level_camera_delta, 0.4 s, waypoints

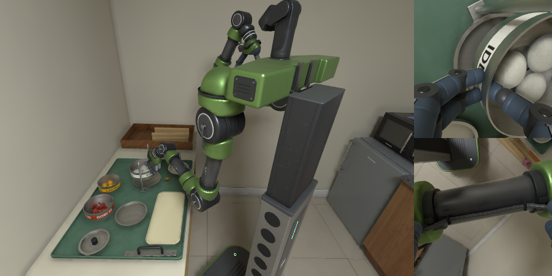R 208 183 1011, 0 100 0, -71 0 70, 126, tips 0 -75 146, 12 74 147, -12 74 147. L -307 758 967, -25 96 15, -83 -29 48, 0, tips 0 7 144, 12 -6 145, -12 -6 146. Base. Camera 1697, 2 48 88, 100 -3 0

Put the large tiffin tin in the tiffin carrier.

R500500500500500500500 L519527500501500501500t500476485i500519491m500520490 B500500500
